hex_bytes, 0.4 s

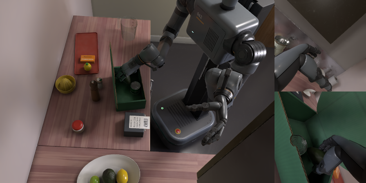R -17 1070 797, -31 93 21, -78 -12 -61, 49, tips 17 11 124, 26 74 125, 6 78 125, -15 72 121. L 234 683 326, -93 13 -35, -36 -3 93, 96, tips 17 13 122, 29 -106 123, 6 -107 125, -18 -107 121. Base. Camera 1135, 4 84 54, 100 -5 0

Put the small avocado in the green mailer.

87C7D1941800800800A3F800800800800800800800800800800800800800800800800800800000800800800800800800800800800800800800800800800
